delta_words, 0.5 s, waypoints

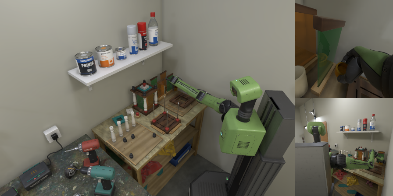R 229 986 1528, -12 95 28, 65 -13 75, 44, tips 15 17 124, 24 76 126, 6 76 125, -10 38 58. Base. Camera 1067, -3 58 81, 100 5 0

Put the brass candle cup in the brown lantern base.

R left 91 up 107 near 118 tipaway 5 ccw 26 tipright 2 close 15t501518497i499491499m500491498r500500500 B500500500
